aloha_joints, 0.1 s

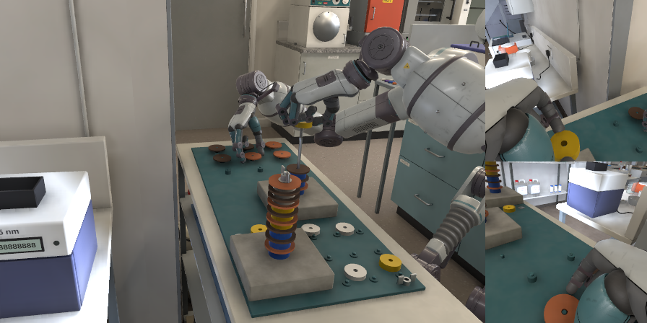R joints 25 55 39 110 88 -86 4, 559 -546 29, -5 42 -91, 99 13 0, 43, tips 21 14 153, 21 102 155, 9 54 92. L joints 120 15 -64 105 70 -74 62, 663 -253 221, -20 -38 -90, -84 53 -4, 21, tips 24 -29 133, 25 -86 136, 8 -54 85. Torso joints 271. Camera 1363 349 506, -60 -70 -39, -77 64 3
[2.092, 0.265, -1.110, 1.827, 1.220, -1.295, 1.081, 0.17, 0.024, -0.029, 0.133, 0.025, -0.086, 0.136, 0.008, -0.054, 0.085, 0.444, 0.954, 0.686, 1.927, 1.537, -1.509, 0.075, 0.36, 0.021, 0.014, 0.153, 0.021, 0.102, 0.155, 0.009, 0.054, 0.092, 0.271]

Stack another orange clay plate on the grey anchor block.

[2.085, 0.264, -1.114, 1.824, 1.213, -1.288, 1.077, 0.15, 0.024, -0.030, 0.133, 0.026, -0.082, 0.135, 0.008, -0.054, 0.084, 0.444, 0.954, 0.686, 1.927, 1.537, -1.509, 0.075, 0.36, 0.021, 0.015, 0.153, 0.021, 0.102, 0.155, 0.009, 0.054, 0.093, 0.271]
